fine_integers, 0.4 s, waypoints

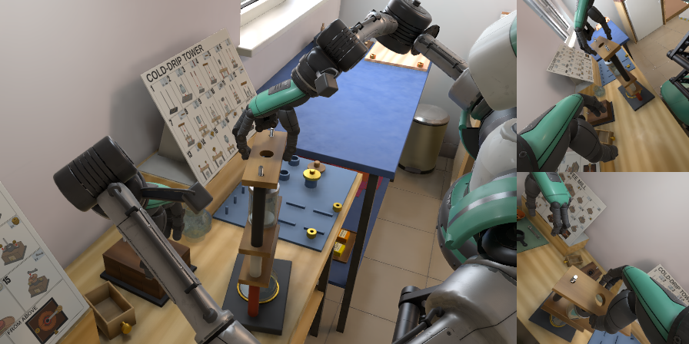R 434 46 1142, -1 1 -100, 96 27 0, 56, tips 15 12 124, 24 83 126, 6 82 126, -10 43 56, -22 42 51. L 490 298 1100, 0 0 -100, -21 98 0, 66, tips 15 -6 124, 24 -86 125, 6 -87 126, -10 -40 66, -21 -39 60. Base. Camera 186 704 1565, 31 -78 -55, -92 -40 4
43446,4552,114240,-18987,-24935,-22,5603,1507,1154,12438,2420,8266,12569,625,8249,12585,-1007,4321,5592,-2201,4183,5103,49002,29795,109994,3332,-31222,-32,6553,1533,-614,12443,2401,-8646,12545,632,-8687,12570,-987,-4014,6588,-2147,-3870,5975,0,0,0

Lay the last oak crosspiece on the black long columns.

42729,4435,115839,-18980,-24938,-20,6962,1506,418,12441,2416,8905,12573,628,8949,12583,-1007,4171,6042,-2151,4083,5453,48988,29778,110011,3331,-31224,-33,6553,1550,-596,12441,2398,-8663,12545,629,-8704,12573,-989,-4019,6576,-2124,-3872,5987,0,-2,-1
